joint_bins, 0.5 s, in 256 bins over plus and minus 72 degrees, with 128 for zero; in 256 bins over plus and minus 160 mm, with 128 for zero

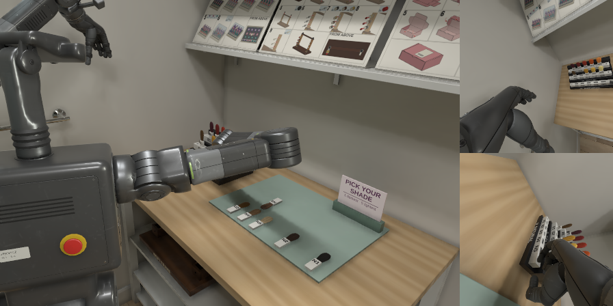R joints 43 102 -53 113 62 -34 9, 434 -525 74, 17 -37 -91, 95 31 5, 17, tips 17 25 106, 17 69 107, 6 44 74, -10 40 66, -21 39 60. L joints 136 -9 -69 38 89 -90 24, 511 -123 508, 7 -4 -100, -86 50 -8, 96, tips 15 12 123, 21 -106 124, 4 -106 125, -13 -107 122, -28 -104 102. Torso joints 222. Base. Camera -660 -179 650, 87 -30 -39, -31 -95 3

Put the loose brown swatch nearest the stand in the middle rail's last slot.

163 140 87 115 227 117 46 46 128 128 128 128 128 128 128 128 128 128 128 128 128 128 128 128 128 128 129 128 128 128 255 128 128 128 128 128 128 128 128 128 128 128 128 128 128 128 129 128 128 128
